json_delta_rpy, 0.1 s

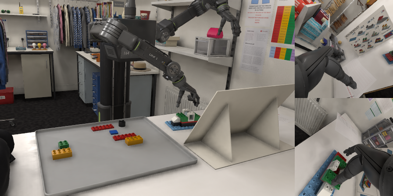R 526 34 96, 8 -3 -100, 29 96 0, 81, tips 13 -9 104, 20 89 105, 5 88 105, -9 34 55, -18 33 50. L 499 299 424, 0 0 -100, -100 0 0, 81, tips 13 10 103, 18 -89 104, 3 -89 105, -11 -90 102, -24 -88 86. Base. Camera 1326 -808 471, -76 58 -29, 59 81 5

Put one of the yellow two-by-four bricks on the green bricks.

{"right": {"position": {"x": 0.2, "y": -5.8, "z": 5.1}, "rotation": {"roll": -0.1, "pitch": 0.1, "yaw": 0.5}, "grip": 0.94, "middle": {"middle_x": 0.3, "middle_y": -1.3, "middle_z": 0.5}}}
